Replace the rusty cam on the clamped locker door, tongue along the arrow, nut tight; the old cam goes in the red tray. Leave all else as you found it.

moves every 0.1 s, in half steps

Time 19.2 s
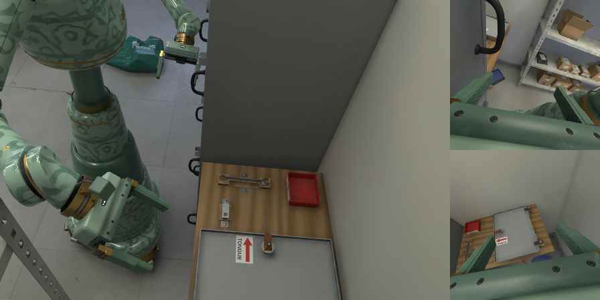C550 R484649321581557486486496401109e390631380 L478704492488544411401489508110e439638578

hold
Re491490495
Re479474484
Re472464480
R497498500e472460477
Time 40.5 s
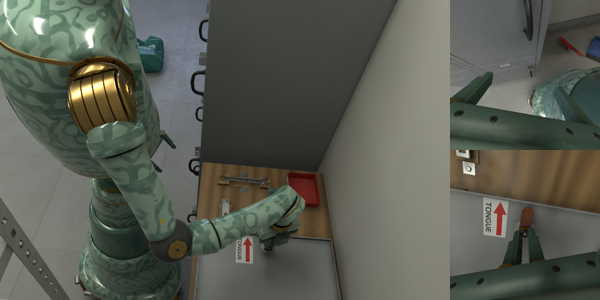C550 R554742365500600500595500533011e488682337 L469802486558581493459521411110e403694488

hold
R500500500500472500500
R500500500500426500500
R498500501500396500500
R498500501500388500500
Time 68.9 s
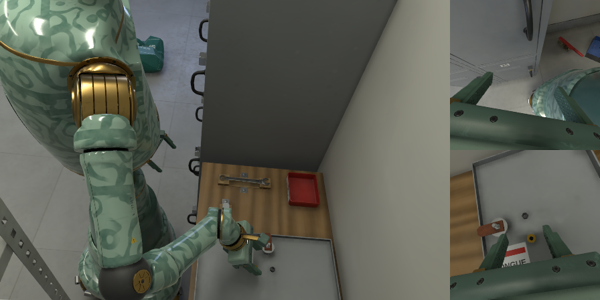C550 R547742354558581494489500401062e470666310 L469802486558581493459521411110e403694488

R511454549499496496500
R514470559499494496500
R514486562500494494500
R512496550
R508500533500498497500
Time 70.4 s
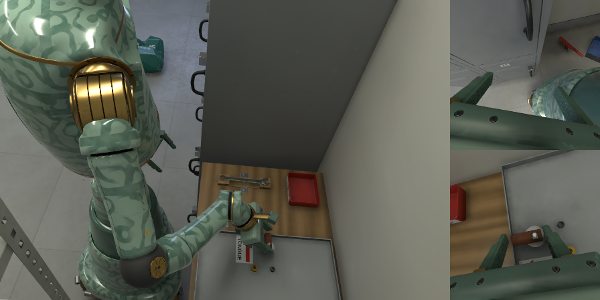C550 R556745369561579497495500400062e476676321 L469802486558581493459521411110e403694488

R500500500
R499500498500500500460
R499500498500500500460
R500500500500500500460
R500500500500500500490
R500500500500500500490
R500500500500500500490
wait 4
R500492500
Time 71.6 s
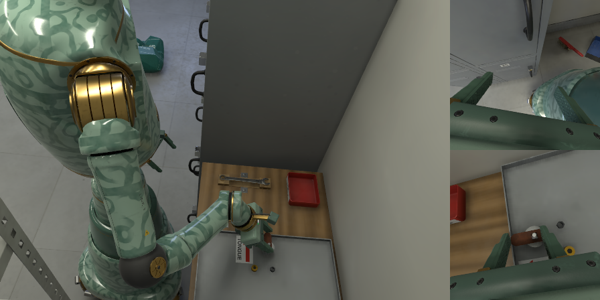C550 R556745369561579497495500400053e476676321 L469802486558581493459521411110e403694488

R500480503
R506470510
R517466525
R532472555
R552474590
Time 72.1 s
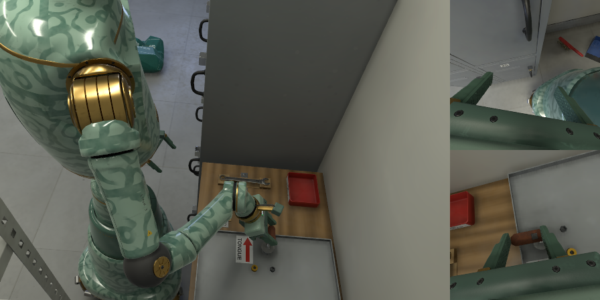C550 R559738374561579496494500400053e479678324 L469802486558581493459522411110e403694488

R556492592
R556498592
R556500592
R555502593
R556508592
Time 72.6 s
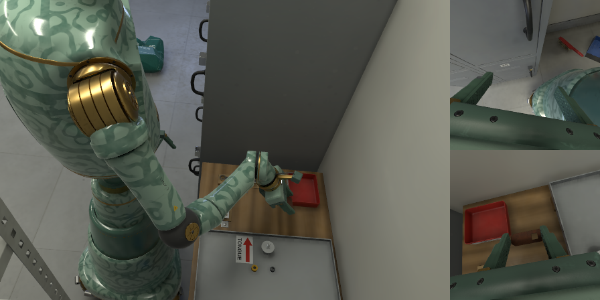C550 R573738396561579497494500400053e493685349 L469802486558581493459522411110e403694488

R553516589
R550524581
R545530573500500497500
R532524555
R520516535
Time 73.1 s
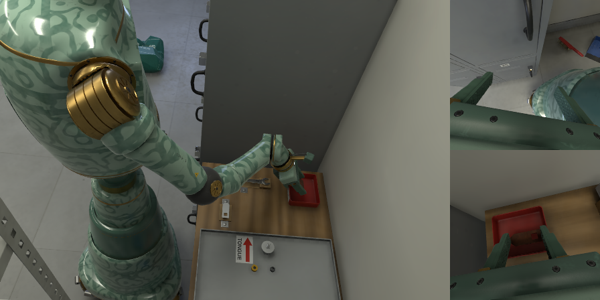C550 R588745420561579496494500400053e504681374 L469802486558581493459521411110e403694488

R510508515
R503502503
hold
hold
R498512501
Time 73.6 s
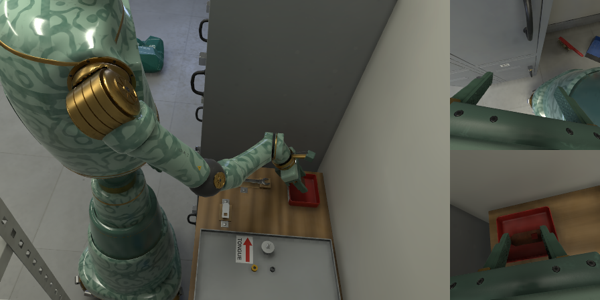C550 R589746422562579497494500400053e505680377 L469802486558581493459521411110e403694488

R497528503
R497540503
R498546501
R500534500
R499518498498500501500
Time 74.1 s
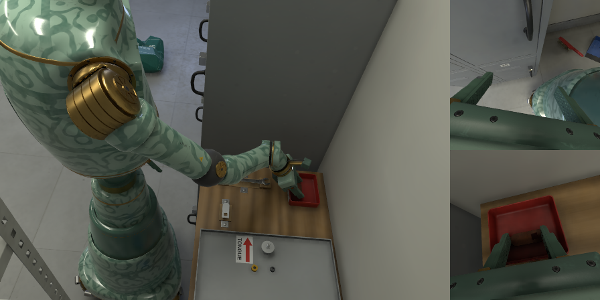C550 R588756422562579497494500400053e505678384 L469802486558581493459521411110e403694488

R499506498
R498500501500500500500
hold
hold
R500500500500500500510
